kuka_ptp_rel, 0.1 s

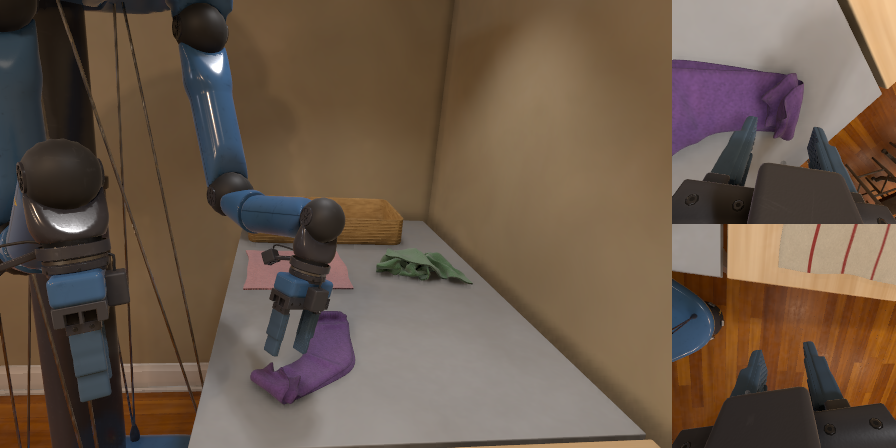R joints 23 -3 129 0 -113 -73, 403 -352 983, 22 -9 -97, 74 -63 23, 40. L joints -25 16 85 18 -100 7, 465 -37 878, -11 -28 -95, -35 -89 30, 55. Torso joints 742. Base. Camera 809 -650 1306, -38 88 -28, 91 42 6

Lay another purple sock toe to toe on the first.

R: PTP_REL {A1 0.09, A2 -0.01, A3 -0.01, A4 0.05, A5 0.01, A6 -0.07}
L: PTP_REL {A1 -5.14, A2 1.54, A3 -2.48, A4 -6.60, A5 -0.16, A6 3.98}
